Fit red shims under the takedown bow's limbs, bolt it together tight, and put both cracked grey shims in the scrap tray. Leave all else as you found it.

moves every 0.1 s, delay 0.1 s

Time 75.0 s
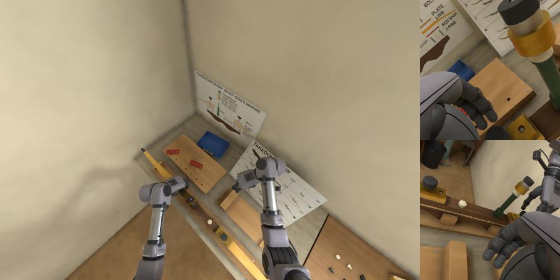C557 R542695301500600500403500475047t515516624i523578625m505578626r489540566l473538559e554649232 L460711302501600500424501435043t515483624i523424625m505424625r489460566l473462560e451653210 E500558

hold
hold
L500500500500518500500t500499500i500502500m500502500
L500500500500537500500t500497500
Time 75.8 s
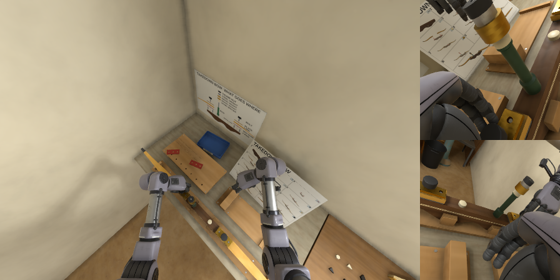C557 R542695301500600500403500475047t515516624i523578625m505578626r489540566l473538559e554649232 L460712302500600501400500497033t516476623i523428625m505428625r489460565l473462559e446650229 E500558

L501499501499546500500i500505500m500504500
L501499501499543500500m500505500
L500499500499527500500i500505500m500505500
Lt500495500i500502500m500501500
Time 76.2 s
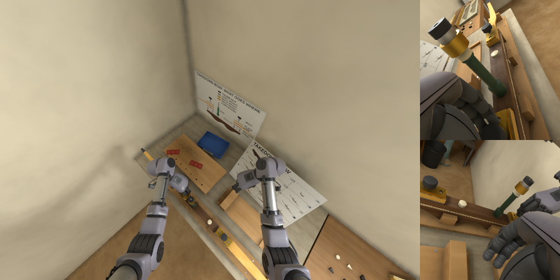C557 R542695301500600500403500475047t515516624i523578625m505578626r489540566l473538559e554649232 L460712302501600500417500556033t515480624i522432625m505431625r489460566l473462560e450644244 E500558

Lt502480495i499509497m500507497r500500498l500500498
L500499500500503500500t503465488i499517494m500514494r500500497l500500497
L500500501500520500500t505458480i498523491m500520490r500500497
L501501501500539500500r500500497l500500498
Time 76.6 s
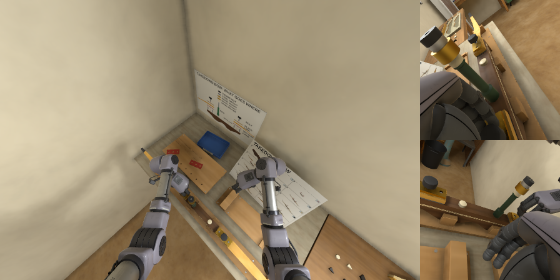C558 R544697300500600500403500475047t515516624i523578625m505578626r489540566l473538559e556651231 L462713302500600500423500563024t515473623i522434625m505434624r489460564l473462557e454644246 E500558

L502500501500548500500t506459481i498524491m500522491r500500497l500500498
L501500500500546500500t505463483i498523492m500520492r500500497l500500498
L501499500500529500500t505468487i498519494m500516494r500500497l500500498
L501499500500508501500t504474491i499514496m500512495r500499497l500499498
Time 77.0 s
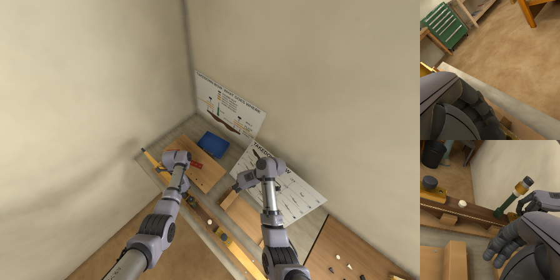C557 R542695301500600500403500475047t515516624i523578625m505578626r489540566l473538559e554649232 L460712302501600499475501597023t515473623i522435625m505435625r489460560l473462555e460635255 E500558

L501499500500481501500t502482495i499510497m500508497r500499497l500499498
L501500500500459500500t501488497i499507498m500505498l500499498
L500500500500450500500t501494499i500504499m500502500r500499498l500499498
L500500500500448500500t501496499i500503499m500501500
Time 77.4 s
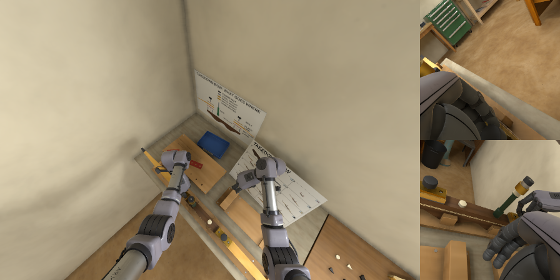C558 R544697300500600500403500475047t515516624i523578625m505578626r489540566l473538559e556651231 L462713302500600500444500583022t515472624i522435625m505435624r488459557l473461552e456642249 E500558

L500500500501446499500t501494499i500505499m500503499r500499499l500499499
L499500500501446499500t501489497i499507498m500505498r500499500
L499500500500446499500t501483495i499511497m500508497
L499499500500447499500t501481495i499512497m500509497
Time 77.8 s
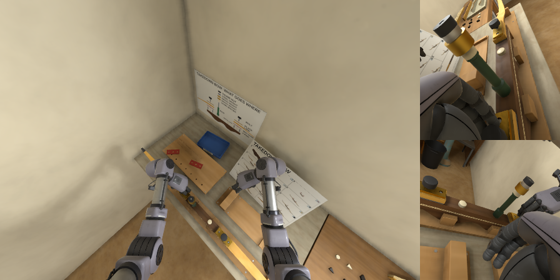C558 R544697300500600500403500475047t515516624i523578625m505578626r489540566l473538559e556651231 L463713302500600500402500519025t516474624i522434625m505434625r488457556l472460551e448651230 E500558

L499499500501447500500t501479493i499513496m500510496
L499499500501451500500
L499498500501469500500t501481494
L499498500501488500500i499512496
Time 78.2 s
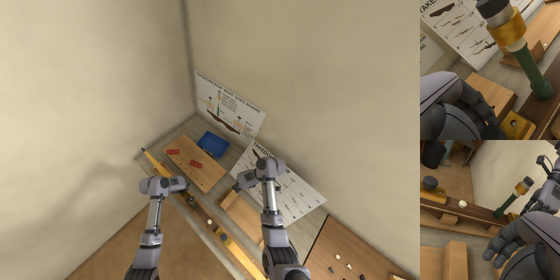C558 R544697300500600500403500475047t515516624i523578625m505578626r489540566l473538559e556651231 L463713302501600499414500450024t515473624i522434625m505434625r488457556l472460551e451655213 E500558

hold
Lt502482495i499511497m500509497
Lt502483495i499510497m500508497
hold
Lt502488497i499508498m500506498
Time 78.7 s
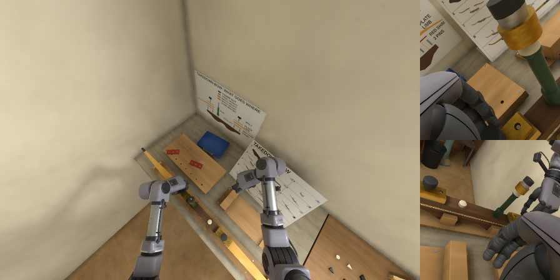C558 R544697300500600500403500475047t515516624i523578625m505578626r489540566l473538559e556651231 L462712302501600500416501445024t515473624i522434625m505434625r488457556l472460551e451655212 E500558

L500499500500499500500t500496499i500503499m500502499
L500499500500498500500t499500500i500499500m500499500
L500500500500497500500t499500500
L500501500500496500500t500501500i500499500m500499500
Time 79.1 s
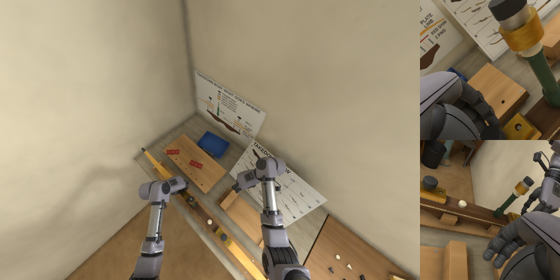C558 R544697300500600500403500475047t515516624i523578625m505578626r489540566l473538559e556651231 L462712302501600500418501443027t514475624i522433625m505433625r488457556l472460551e452655212 E500558

L500501500500495500500i500499500m500499500
L500501500500495500500t501503500i500497500m500497500
L500501500500495500500t501506500i501493500m500494500r500501503l500501502
L500500500500496500500t500508500i501491500m500492500r500501505l500501504
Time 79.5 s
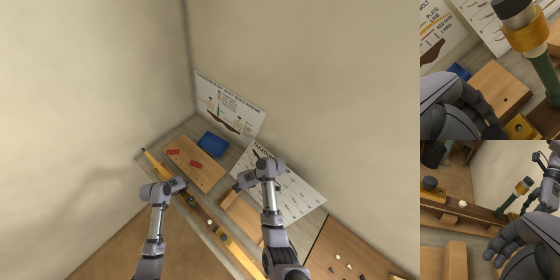C558 R544697300500600500403500475047t515516624i523578625m505578626r489540566l473538559e556651231 L462713302501600500422501437034t515478624i523429625m505429625r488457557l472460552e453655210 E500558

L500500500500497500500r500501505l500501504
Lt500503500r500501505l500501505
Lr500501505l500501504
Lt500499500i500501500m500501500r500501504l500501503
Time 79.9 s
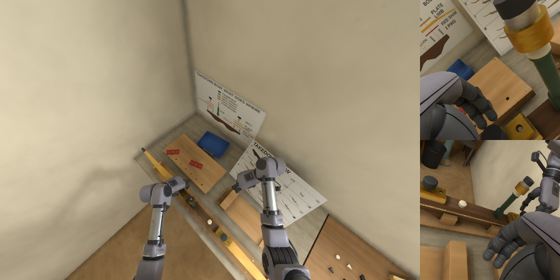C558 R544697300500600500403500475047t515516624i523578625m505578626r489540566l473538559e556651231 L462713302501600500424501435046t515484624i523423625m505423625r489459564l473462558e453655210 E500558

hold
L500499500t500501500i500499500m500498500l500500501
L500491500
L499482500
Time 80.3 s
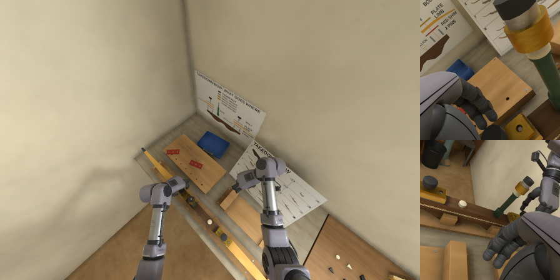C558 R544697300500600500403500475047t515516624i523578625m505578626r489540566l473538559e556651231 L462711302501600500424501435047t515484624i523422625m505422625r489460566l473462559e453655209 E500558

L497479503500499500500
L494482506500498500500t500502500i500498500m500498500
L486486514500494500500t500504500i500496500m500496500
L480490520500491500500m500497500
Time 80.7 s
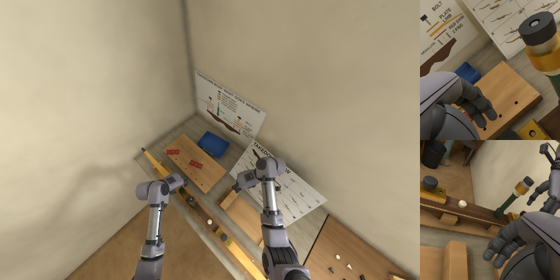C558 R544697300500600500403500475047t515516624i523578625m505578626r489540566l473538559e556651231 L459704305501600501427501432051t515486624i523420625m505420625r489460566l473462559e451655211 E500558

L484494515
L494498505500498500500
hold
hold
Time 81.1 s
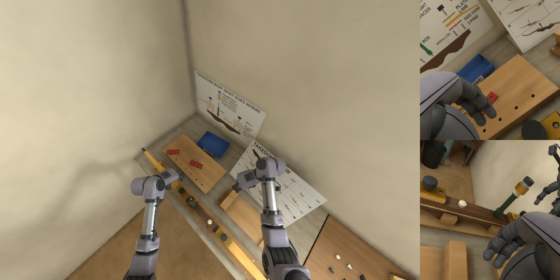C557 R542695301500600500403500475047t515516624i523578625m505578626r489540566l473538559e554649232 L453700309501600500431501428055t515488624i524418625m505418625r489460566l473462559e446653214 E500558

L501512500
L502524500500500501500
L502528500
L501525500
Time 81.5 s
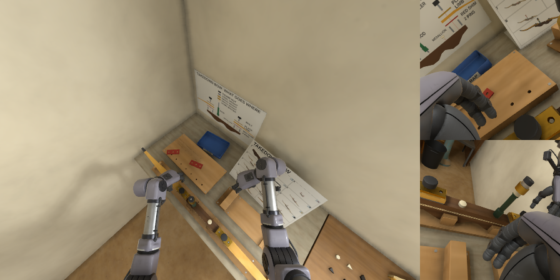C558 R544697300500600500403500475047t515516624i523578625m505578626r489540566l473538559e556651231 L456710309500600500431500428055t515488624i524418625m505418625r489460566l473462559e449655214 E500558

L500520500
L500517500
L500515500
L500514500
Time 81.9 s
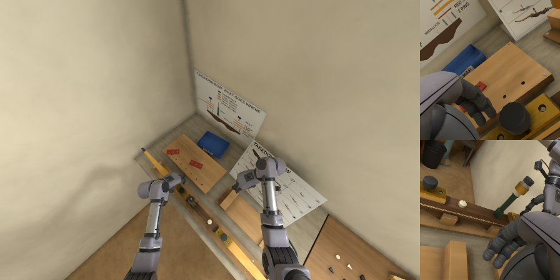C558 R544697300500600500403500475047t515516624i523578625m505578626r489540566l473538559e556651231 L456718309500600500431500428055t515488624i524418625m505418625r489460566l473462559e449655215 E500558

L500508500
hold
hold
Lt500497500i500502500m500501500
Lt500493500i500505500m500505500
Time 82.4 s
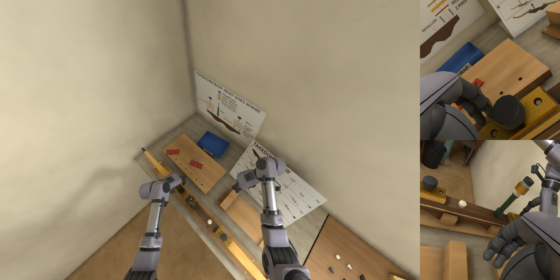C558 R544697300500600500403500475047t515516624i523578625m505578626r489540566l473538559e556651231 L456720309500600501431500428054t515488624i524418625m505418625r489460566l473462559e448655215 E500558

Lt500490500i499508500m500508500
Lt500490500i499510500m500510500
Lt501496500i500503500m500502500
Lt502482496i499508498m500507498r500500498l500500498
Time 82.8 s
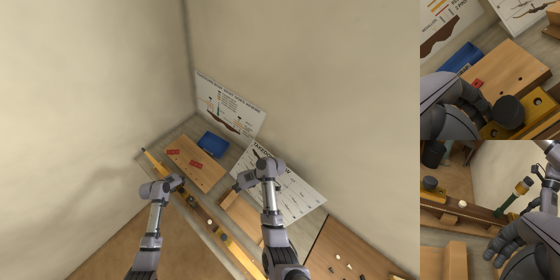C558 R544697300500600500403500475047t515516624i523578625m505578626r489540566l473538559e556651231 L456720309500600501431500428036t515478624i523427626m505427625r489460566l473462559e448655215 E500558

Lt504466487i499516495m500515494r500500497
Lt505457480i498522493m500521491l500500497
Lt505459481i498522493r500500497
L500496501t505458480i498525492m500523491r500500497l500500498
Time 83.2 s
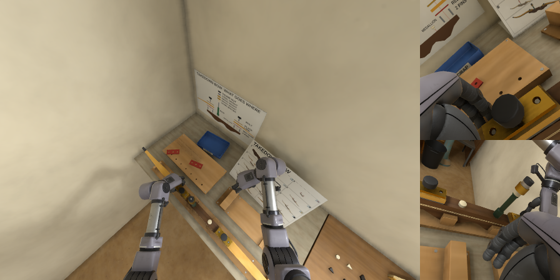C558 R544697300500600500403500475047t515516624i523578625m505578626r489540566l473538559e556651231 L456720308500600500431500428031t514474623i523428625m505428624r489460562l473462556e448655215 E500558

L501493501t505460482i498524493m500522492l500500498
L500494501t505465485i498521494m500520493r500499497l500500498
L500497500t505470489i499516496m500516495l500499498
L500498500t504478493i499512497m500512496r500499497l500499498
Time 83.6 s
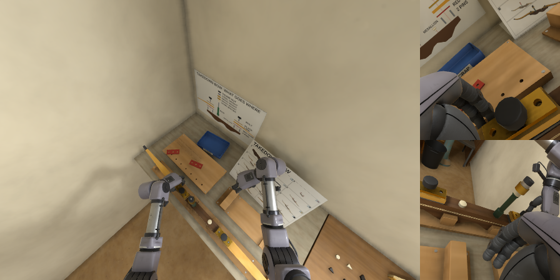C558 R544697300500600500403500475047t515516624i523578625m505578626r489540566l473538559e556651231 L456718309500600501431500428032t514475624i523429625m505428625r488459559l473462554e449655215 E500558

Lt503485497i499508499m500508498l500499498
Lt502489498i499506499m500506499r500499498l500499498
Lt502489498
Lt502486497i499507499m500507498r500499499l500499499
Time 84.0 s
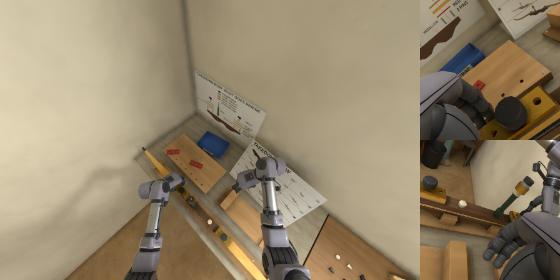C558 R544697300500600500403500475047t515516624i523578625m505578626r489540566l473538559e556651231 L456718309500600500431500428034t515477624i523428625m505428625r488458556l472461552e449655215 E500558

Lt502482495i499509498m500509497
Rt500499500i500501500 Lt502479494i499511497m500510496
Rt500495501i500506501m500492496
Rt500486501i501516502m500475482 Lt502478494i499512498m500511497
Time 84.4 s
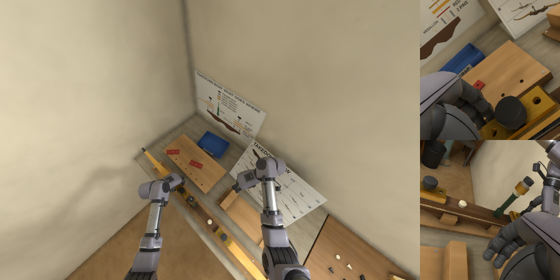C558 R544697300500600500403500475049t515514625i523580626m505576625r489540566l473538559e556651231 L456718309500600500431500428033t515476624i523429625m505429625r488457556l472460551e449655215 E500558

Rt500478499i502521500m500468463 Li499512498
Rt501478498i502519498m500477458
Rm500493474
Rm500498489
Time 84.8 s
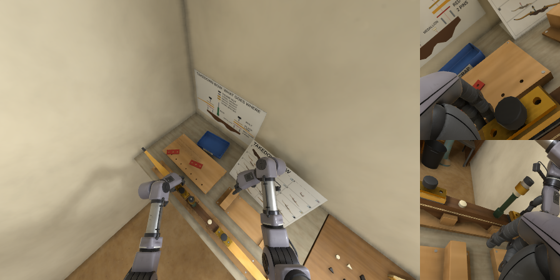C558 R544697300500600500403500475070t515489623i526604625m505544580r489540566l473538559e556651231 L456718309500600500431500428033t515476624i523429626m505429625r488457556l472460551e449655215 E500558

Rm500499494
hold
Rm500500497
L500493500t502479494i499511497
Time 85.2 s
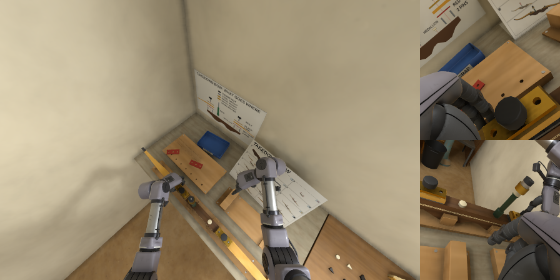C558 R544697300500600500403500475071t515488623i526605625m505543574r489540566l473538559e556651231 L456718309500600500431500428033t515476624i523429626m505429625r488457556l472460551e449655215 E500558

L500486500
L500477501t502480495m500510497
L500471500499500500500t502479494
L495472494499497500500t502478494m500511496
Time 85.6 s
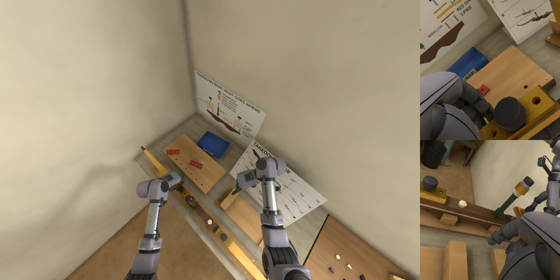C558 R544697300500600500403500475071t515488623i526605625m505543574r489540566l473538559e556651231 L456709309500600500431500428033t515477624i523429625m505429625r488457556l472460551e449655214 E500558

L489478485500494500500
L482488475500491500500
L478493469500488500500
L476496466500487500500
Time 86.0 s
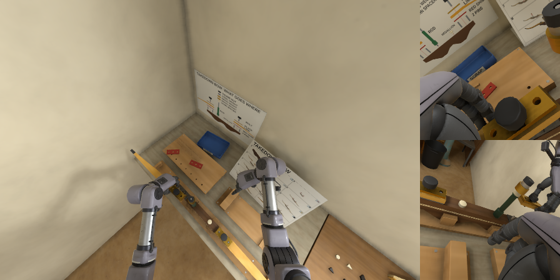C558 R544697300500600500403500475071t515488623i526605625m505543574r489540566l473538559e556651231 L449703299500600500440500420033t515476624i523429625m505429625r488457556l472460551e445656202 E500558

L475496464499486500500
L474496464499486500500
L475496465500486500500
L475497465500486500500
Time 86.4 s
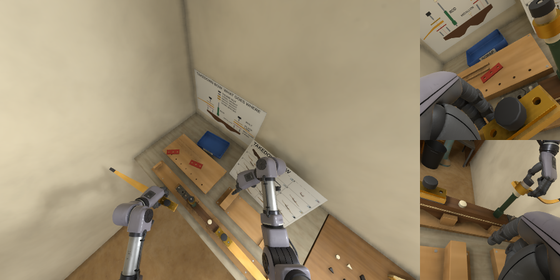C558 R544697300500600500403500475071t515488623i526605625m505543574r489540566l473538559e556651231 L439701284500600500458500409033t515476624i523429625m505429625r488457556l472460551e436653183 E500558

L475497465500486500500
L474496464500487500500
L475496464500487500500
L475496465500486501500
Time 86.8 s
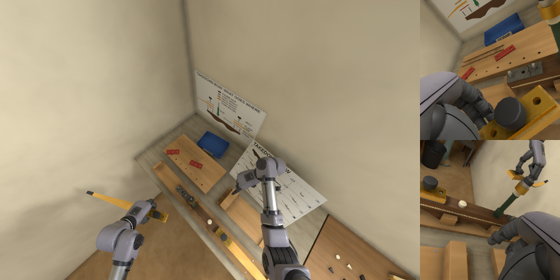C558 R544697300500600500403500475071t515488623i526605625m505543574r489540566l473538559e556651231 L428700269500600500477500403033t515476624i523429625m505429625r488457556l472460551e424644165 E500558

L476497466500486501500
L483497475500491500500
hold
L499499500500499500500
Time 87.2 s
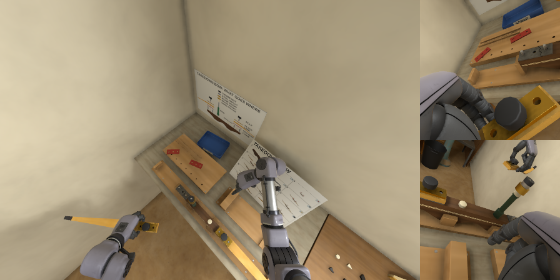C558 R544697300500600500403500475071t515488623i526605625m505543574r489540566l473538559e556651232 L421699259500600500490500400033t515476624i523429625m505429625r488457556l472460551e416635155 E500558

hold
hold
hold
hold
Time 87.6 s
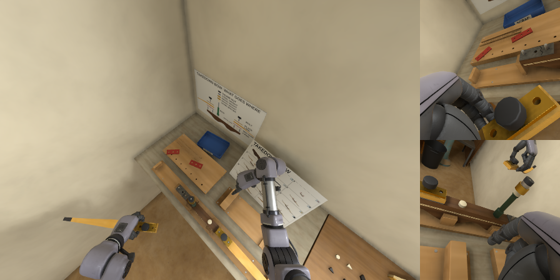C558 R544697300500600500403500475071t515488623i526605625m505543574r489540566l473538559e556651231 L421699259500600500491500400033t515476624i523429625m505429625r488457556l472460551e416635155 E500558

hold
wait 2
B503502506
B507505518
B512509531
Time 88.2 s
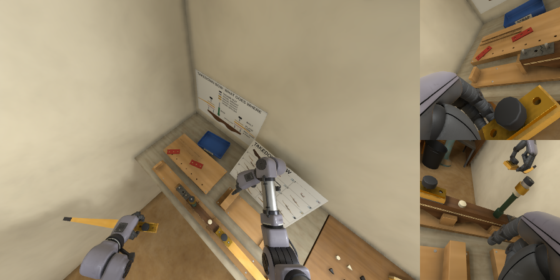C558 R539695302500600500404500473071t515488623i526605625m505543574r489540566l473538559e552649234 L417697259500600500493500400033t515476624i523429625m505429625r488457556l472460551e414633155 E500558

B517513543
B522517554
B525520563
B527522570
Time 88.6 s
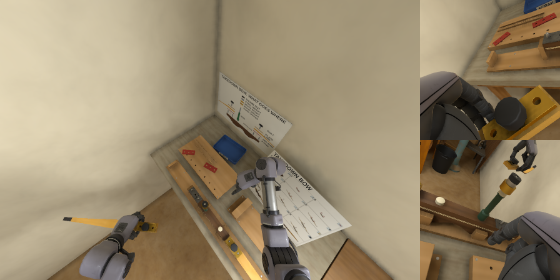C559 R531697303500600500405500469071t515488623i526605625m505543574r489540566l473538559e547651235 L410699254500600500497500400033t515476624i523429625m505429625r488457556l472460551e412635150 E500558

B528524575
B529524577
B530525579
B529523575
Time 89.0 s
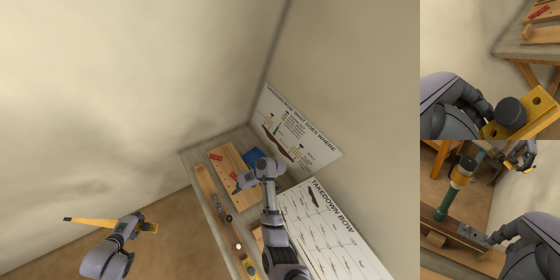C558 R534697306500600500405500470071t515488623i526605625m505543574r489540566l473538559e550651238 L413699258500600500497500400033t515476624i523429625m505429625r488457556l472460551e414635154 E500558

B527523572
B524520564
B522518558
B518514547
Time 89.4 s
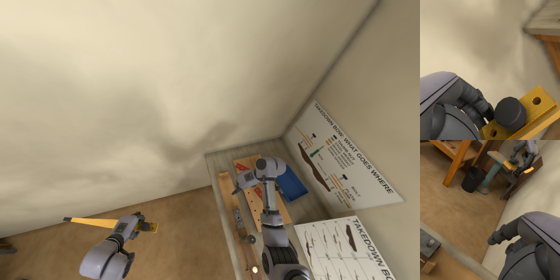C558 R536696305500600500404500471071t515488623i526605625m505543574r489540566l473538559e551650236 L414698258500600500495500400033t515476624i523429625m505429625r488457556l472460551e414634154 E500558

B514511535
B509507523
hold
hold
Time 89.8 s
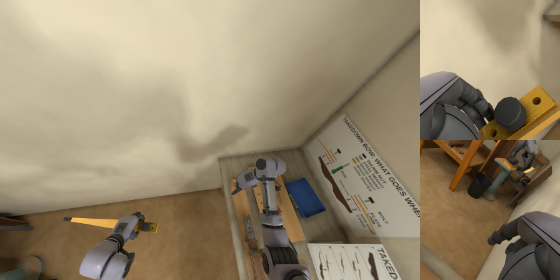C558 R542696301500600500403500475071t515488623i526605625m505543574r489540566l473538559e554650232 L419698258500600500492500400033t515476624i523429625m505429625r488457556l472460551e415634155 E500558

hold
hold
hold
hold
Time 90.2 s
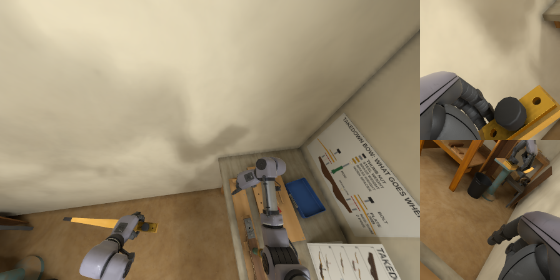C558 R542696300500600500403500475071t515488623i526605625m505543574r489540566l473538559e555650231 L419698258500600500491500400033t515476624i523429625m505429625r488457556l472460551e415634155 E500558

hold
R504505480500504500500t499507501i499494501
R507511459500508500500t499510501i499491501
R509515448500509500500t500512501i499489501
R509513451500509500500t500511498i499490499
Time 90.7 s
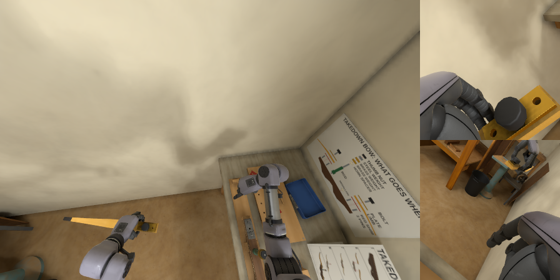C558 R544699289500600500402500482059t515496624i525597626m505543574r489540566l473538559e558654215 L419698258500600500491500400033t515476624i523429625m505429625r488457556l472460551e415634155 E500558

R509513451500509500500t500511493i499490495
R509513451499509500500t500511488i499490490
R509513451499509500500t500510486i499491487
R509512454500508500500t500504493i500497493
